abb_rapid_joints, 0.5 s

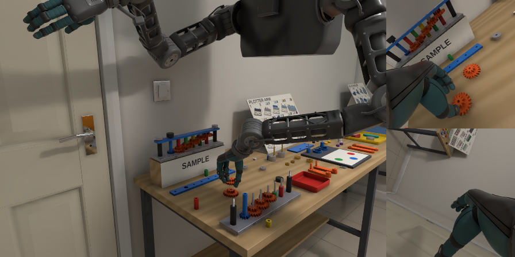R joints 63 11 -46 79 0 -80 -29, 744 -135 534, 53 -72 -44, 75 64 -15, 96, tips 15 -12 123, 21 106 124, 4 106 125, -13 107 122. L joints 11 29 -63 100 49 -50 -45, 267 -10 51, 0 0 -100, 6 100 0, 33, tips 15 -23 124, 24 -71 126, 6 -71 125, -10 -40 66. Torso joints 634. Base. Camera 923 579 451, -62 -75 -23, -77 64 -2
T_ROB_R: MoveAbsJ [63.1,10.6,-45.6,79.3,-0.3,-79.7,-29.3], vmax, fine, tool0;
T_ROB_R: g_MoveTo 96.0;
T_ROB_R: Set_thumb [15.0,-12.0,123.1];
T_ROB_R: Set_index [21.1,105.6,124.2];
T_ROB_R: Set_middle [3.9,106.3,125.3];
T_ROB_R: Set_ring [-12.5,106.7,121.6];
T_ROB_L: MoveAbsJ [11.1,29.3,-63.4,100.1,49.2,-50.0,-45.0], vmax, fine, tool0;
T_ROB_L: g_MoveTo 33.3;
T_ROB_L: Set_thumb [14.7,-22.9,124.4];
T_ROB_L: Set_index [23.5,-71.1,125.6];
T_ROB_L: Set_middle [6.0,-71.2,124.9];
T_ROB_L: Set_ring [-10.1,-40.4,65.9];
Set_torso [634.1];
Set_base [0.0,0.0,0.0];

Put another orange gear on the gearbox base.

T_ROB_L: MoveAbsJ [10.9,28.7,-63.7,97.9,49.6,-48.3,-46.5], vmax, fine, tool0;
T_ROB_L: g_MoveTo 33.4;
T_ROB_L: Set_thumb [14.5,-22.7,124.4];
T_ROB_L: Set_index [23.5,-71.1,124.8];
T_ROB_L: Set_ring [-10.1,-40.0,65.4];
Set_base [-0.1,0.0,0.0];
